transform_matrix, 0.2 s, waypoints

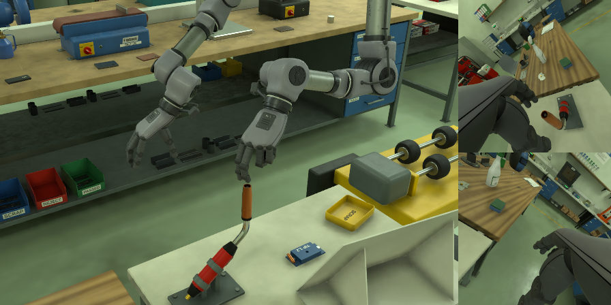R 618 85 984, 0 0 -100, 100 0 0, 96, tips 15 -12 123, 26 105 124, 5 106 125, -16 106 122, -40 102 103. L 486 397 1085, 0 -1 -100, -90 -44 1, 65, tips 15 -8 125, 24 -89 126, 5 -88 125, -11 -40 65, -27 -37 59. Camera 1009 1249 1685, -41 -77 -49, -88 47 0
right matrix: 0.000 1.000 0.002 0.618 1.000 0.000 -0.001 0.085 -0.001 0.002 -1.000 0.984; gripper: 0.096; thumb: 0.015 -0.012 0.123; index: 0.026 0.105 0.124; middle: 0.005 0.106 0.125; ring: -0.016 0.106 0.122; little: -0.040 0.102 0.103
left matrix: 0.437 -0.899 -0.004 0.486 -0.899 -0.437 -0.006 0.397 0.004 0.006 -1.000 1.085; gripper: 0.065; thumb: 0.015 -0.008 0.125; index: 0.024 -0.089 0.126; middle: 0.005 -0.088 0.125; ring: -0.011 -0.040 0.065; little: -0.027 -0.037 0.059

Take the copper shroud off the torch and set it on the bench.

right matrix: 0.001 1.000 0.000 0.617 1.000 -0.001 0.000 0.085 0.000 0.000 -1.000 0.984
left matrix: 0.494 -0.870 0.002 0.496 -0.870 -0.494 -0.002 0.399 0.002 -0.001 -1.000 1.054; gripper: 0.061; thumb: 0.016 -0.017 0.124; index: 0.024 -0.085 0.126; middle: 0.005 -0.083 0.125; little: -0.027 -0.038 0.059
